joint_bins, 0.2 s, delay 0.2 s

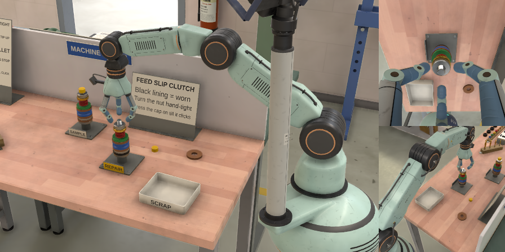R joints -38 47 51 -3 77 122, 515 397 191, 0 0 -100, 11 -99 0, 49, tips 0 -32 147, 28 16 147, -28 16 146. Torso joints 308. Base. Camera -838 962 1000, 73 -46 -50, -52 -85 1

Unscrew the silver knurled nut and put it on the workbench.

128 129 132 128 123 128 88 128 128 128 128 128 128 128 128 128 128 128 128 128
